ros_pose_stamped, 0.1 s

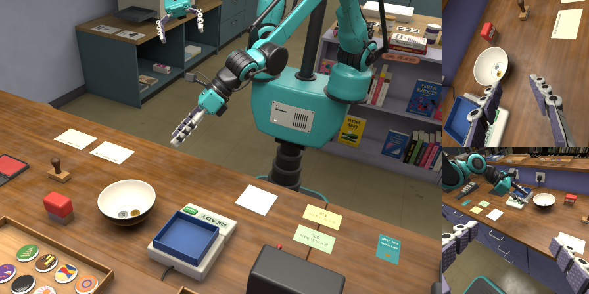R 402 -336 1240, 70 53 -48, 43 -85 -31, 116. L 703 -168 1080, 49 -46 -74, -84 -48 -25, 50. Camera 1421 287 1651, -74 -34 -58, -44 90 5
right_pose: {position: {x: 0.4023, y: -0.3358, z: 1.2404}, orientation: {x: -0.850, y: -0.123, z: -0.448, w: 0.249}}
right_gripper: {position: 0.1160}
left_pose: {position: {x: 0.7030, y: -0.1679, z: 1.0799}, orientation: {x: 0.785, y: -0.504, z: 0.356, w: 0.066}}
left_gripper: {position: 0.0505}

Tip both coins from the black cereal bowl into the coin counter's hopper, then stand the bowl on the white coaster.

right_pose: {position: {x: 0.4024, y: -0.3356, z: 1.2404}, orientation: {x: -0.849, y: -0.124, z: -0.448, w: 0.249}}
left_pose: {position: {x: 0.7437, y: -0.2130, z: 1.0429}, orientation: {x: 0.777, y: -0.532, z: 0.338, w: 0.002}}
